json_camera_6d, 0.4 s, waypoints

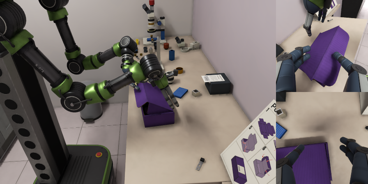R 157 30 1026, 50 74 45, 7 48 -87, 94, tips 0 -56 145, 12 55 147, -12 55 146. L 28 -45 1122, 61 76 -22, -79 56 -23, 61, tips 0 40 146, 12 -38 147, -12 -38 147. Base. Camera 1482, -8 -84 -53
{"right": {"position": [0.157, 0.030, 1.026], "rotation": [0.865, -0.466, -0.186, 0.073, 0.485, -0.872], "gripper": 0.094, "thumb": [0.000, -0.056, 0.145], "index": [0.012, 0.055, 0.147], "middle": [-0.012, 0.055, 0.146]}, "left": {"position": [0.028, -0.045, 1.122], "rotation": [0.049, -0.318, -0.947, -0.794, 0.562, -0.230], "gripper": 0.061, "thumb": [0.000, 0.040, 0.146], "index": [0.012, -0.038, 0.147], "middle": [-0.012, -0.038, 0.147]}, "base": [0.000, 0.000, 0.000]}

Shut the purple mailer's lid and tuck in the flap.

{"right": {"position": [0.144, 0.020, 1.043], "rotation": [0.863, -0.478, -0.166, 0.099, 0.482, -0.871], "gripper": 0.095, "thumb": [0.000, -0.056, 0.145], "index": [0.012, 0.055, 0.147], "middle": [-0.012, 0.055, 0.146]}, "left": {"position": [0.013, -0.053, 1.136], "rotation": [0.063, -0.320, -0.945, -0.784, 0.570, -0.245], "gripper": 0.061, "thumb": [0.000, 0.040, 0.146], "index": [0.012, -0.038, 0.147], "middle": [-0.012, -0.039, 0.146]}, "base": [0.012, -0.004, -0.020]}
